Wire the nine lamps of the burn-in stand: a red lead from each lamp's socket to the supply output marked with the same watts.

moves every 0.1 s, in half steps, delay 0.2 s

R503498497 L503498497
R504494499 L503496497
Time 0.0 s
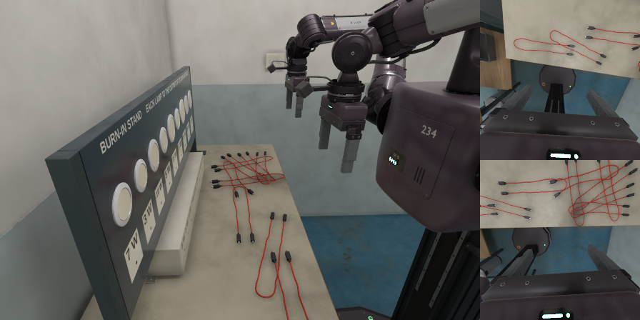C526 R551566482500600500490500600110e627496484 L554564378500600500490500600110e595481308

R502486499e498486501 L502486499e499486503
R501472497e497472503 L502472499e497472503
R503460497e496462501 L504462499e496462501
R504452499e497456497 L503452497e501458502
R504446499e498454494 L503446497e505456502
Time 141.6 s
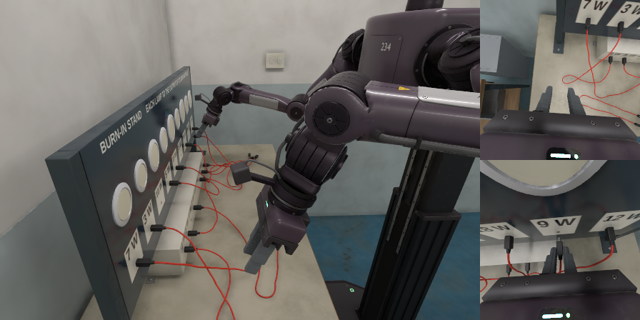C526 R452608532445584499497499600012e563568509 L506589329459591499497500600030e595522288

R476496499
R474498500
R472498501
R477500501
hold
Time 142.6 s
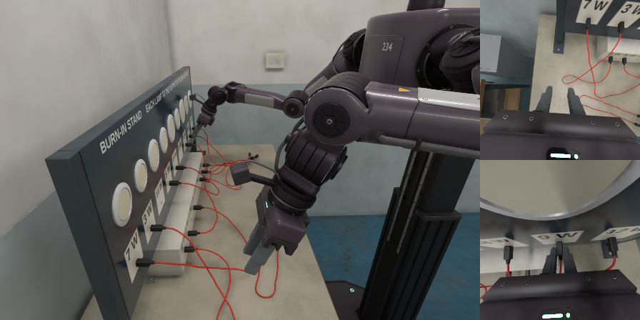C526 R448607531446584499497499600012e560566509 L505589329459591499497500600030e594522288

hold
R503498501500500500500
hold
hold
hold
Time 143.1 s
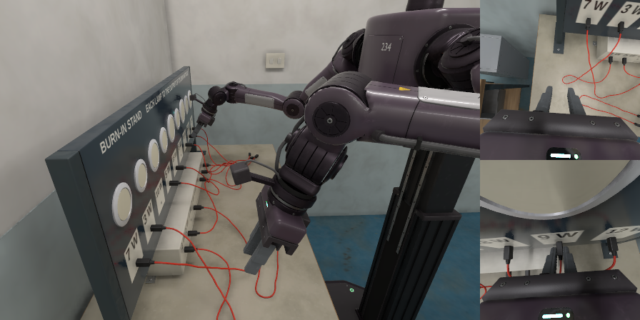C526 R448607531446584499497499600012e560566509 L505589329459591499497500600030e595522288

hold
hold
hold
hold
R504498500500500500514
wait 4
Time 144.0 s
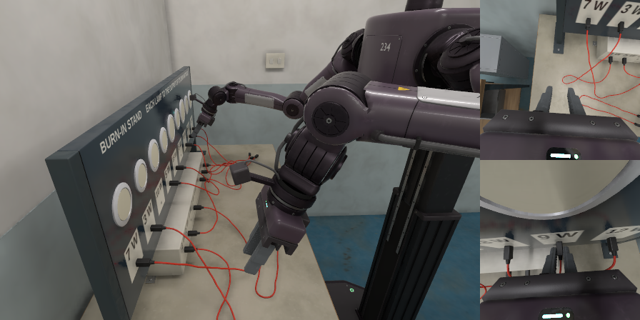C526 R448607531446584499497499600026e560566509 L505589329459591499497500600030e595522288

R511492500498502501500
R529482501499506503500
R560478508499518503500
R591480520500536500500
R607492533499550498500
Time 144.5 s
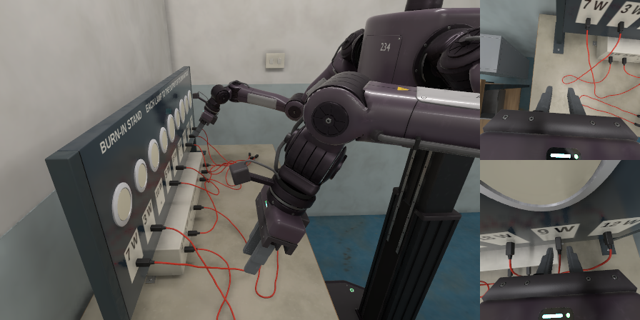C526 R455604532445583502504500600026e566570508 L505589329459591499497500600030e595522288

R609512543500560500500
R604530552500564500500
R599544556497566499500
R593550561500568500500
R586556561500566500500
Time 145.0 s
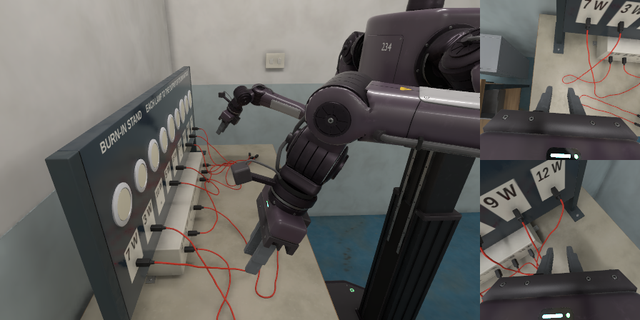C526 R483609544455584530557501582026e590581506 L506589329459591499497500600030e595522288

R582562561500566500500
R577564559500566500500
R570568558500568500500
R561570552500568500500
R551564544500560500500
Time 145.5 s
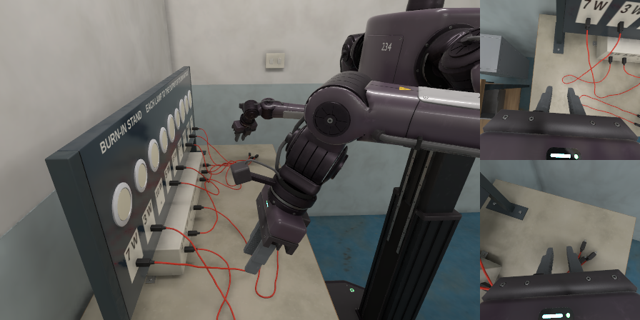C526 R506628562485584552597501525026e603577514 L506589329459591499497500600030e595522288

R535554531500548500500
R522542517500534500500
R512528508502520499500
R505516502500508500500
R502508499500502500500
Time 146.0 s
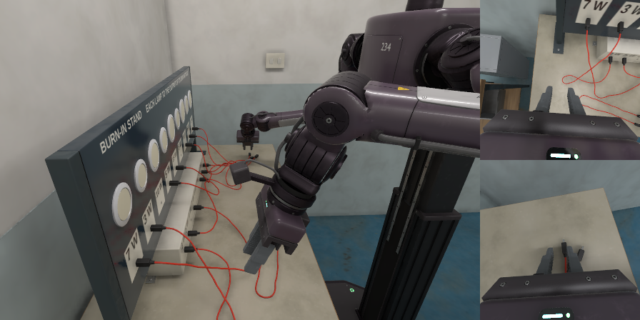C526 R513641569505584555600500491026e597576515 L505589329459591499497500600030e595522288

R502504499
R500500500500500500500
hold
hold
R504500500
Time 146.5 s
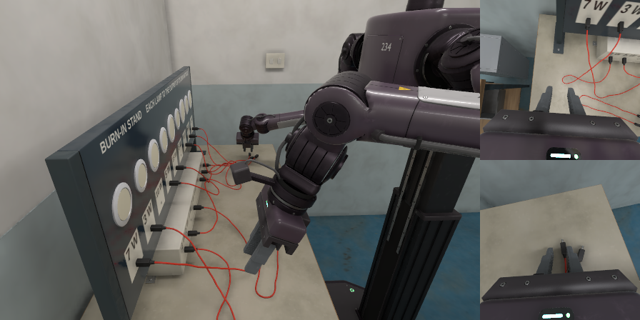C526 R513642569505584554600500490026e596576515 L506589329459591499497500600030e595522288

R508504503500498500500
R510510509500496500500
R513518510500496500500
R513524510500496500500
R509524507
R505518502
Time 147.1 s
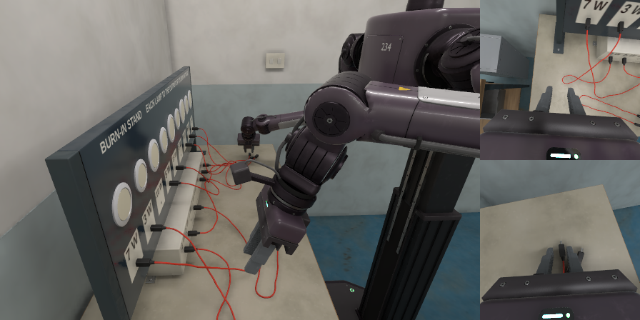C526 R515645570504584554600500493026e597577515 L506589329459591499497500600030e595522288

R503510501
R502504499
R502502499
hold
hold
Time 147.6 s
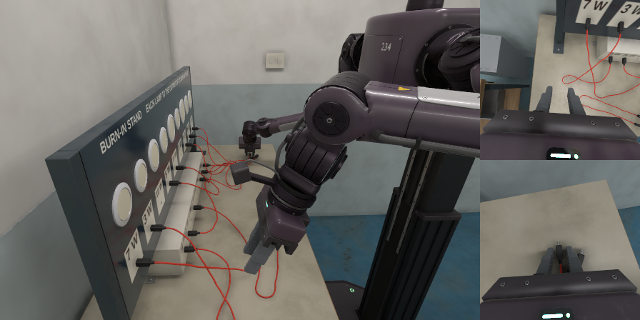C526 R516649571503584555600500493026e597577515 L506589329459591499497500600030e595522288

hold
R503498501500500500474
hold
hold
R502498499
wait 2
R503486497500498500500
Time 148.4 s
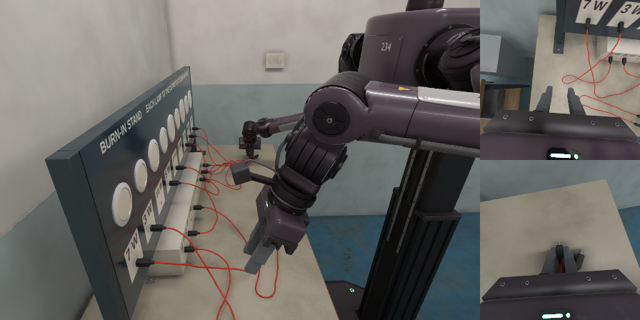C526 R516649571504584555600500493012e597577515 L506589329459591499497500600030e595522288

R502464490500496500500
R504442468500486500500e540496507
R507426434500470500500
R507426404500456500500
R503438384500448500500
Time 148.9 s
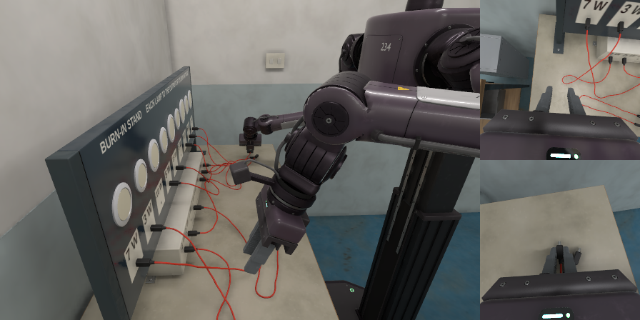C526 R516640566499584555600500502012e606576515 L505589329459591499497500600030e595522288

R498450375500446500500
R490460372499444498500
R484468368499444498500
R479472368498446501500
R474476372498446501500
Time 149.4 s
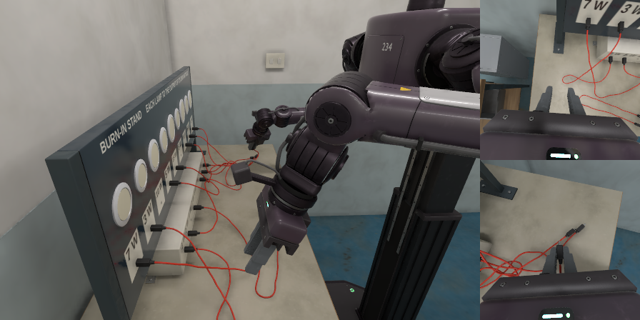C526 R514624529471584546584499554012e620574515 L506589329459591499497500600030e595522288

R470478372500446500500e476500510
R462480373498448501500e459506506
R456482373498450501500e450518489
R449484374498452501500e441528473
R444486378498454501500
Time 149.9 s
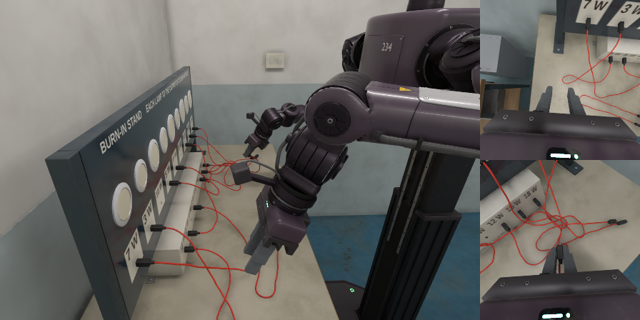C526 R506619498454584529552500585012e613574517 L506589329459591499497500600030e595522288

R438490383500454500500
R430494386498456501500
R422506396498462501500
R415522410498468501500
R423542435498476501500
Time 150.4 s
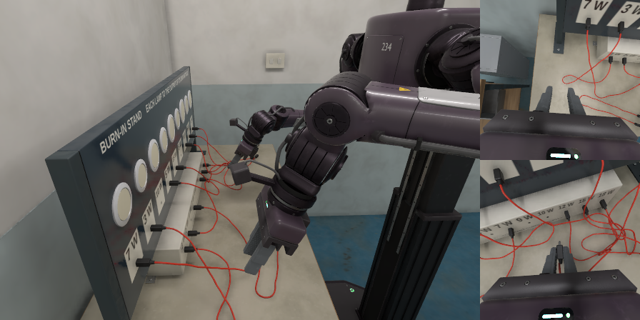C526 R489617465446584507513500599012e593582505 L506589329459591499497500600030e595522288

R444564465498486501500
R469572487
R489568500
R500552504
R502532504500500500500
